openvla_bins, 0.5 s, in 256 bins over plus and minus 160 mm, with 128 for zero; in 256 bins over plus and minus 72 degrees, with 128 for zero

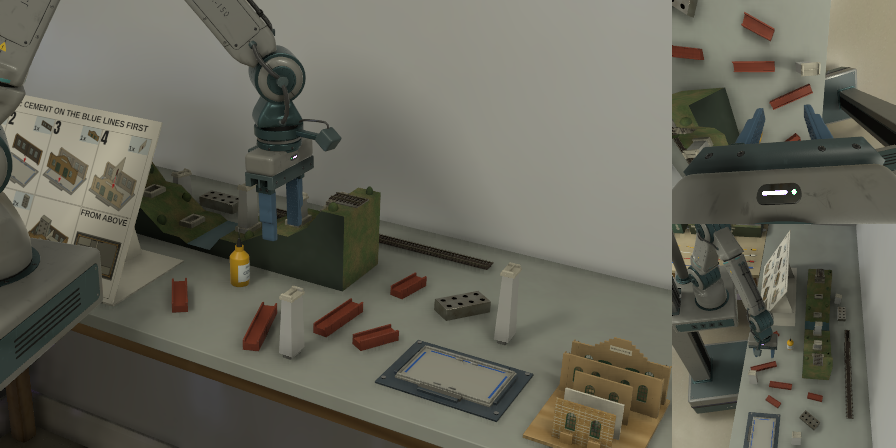R -78 0 1530, 1 93 37, -49 33 -80, 56. Camera 788, 2 -92 -40

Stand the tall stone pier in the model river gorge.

140 172 93 130 127 132 130
